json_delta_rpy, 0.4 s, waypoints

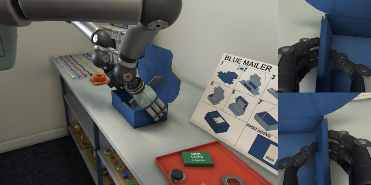R 577 -108 843, 59 1 -81, 1 -100 0, 15, tips 0 -20 144, 23 13 145, 0 13 145, -23 12 145. L 566 111 842, 59 0 -81, 0 -100 0, 15, tips 0 16 143, 23 -15 146, 0 -16 145, -23 -16 146. Base. Camera 141 -783 1265, 43 82 -39, 89 -46 0

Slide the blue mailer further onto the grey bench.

{"right": {"position": {"x": -2.1, "y": -5.1, "z": 0.1}, "rotation": {"roll": -0.6, "pitch": -0.1, "yaw": -0.1}, "grip": 0.00, "thumb": {"thumb_x": 0.0, "thumb_y": 27.8, "thumb_z": -13.9}, "index": {"index_x": 0.0, "index_y": -9.7, "index_z": -3.7}, "middle": {"middle_x": 0.0, "middle_y": -9.8, "middle_z": -4.0}, "ring": {"ring_x": 0.0, "ring_y": -7.9, "ring_z": -2.9}}, "left": {"position": {"x": -3.2, "y": 5.2, "z": 1.4}, "rotation": {"roll": 0.7, "pitch": -0.2, "yaw": -0.1}, "grip": 0.00, "thumb": {"thumb_x": 0.0, "thumb_y": -25.4, "thumb_z": -13.5}, "index": {"index_x": 0.0, "index_y": 11.6, "index_z": -4.8}, "middle": {"middle_x": 0.0, "middle_y": 8.4, "middle_z": -3.5}, "ring": {"ring_x": 0.0, "ring_y": 8.0, "ring_z": -3.0}}, "base": {"forward": -1.1, "left": 0.0, "turn_left": 0.0}}
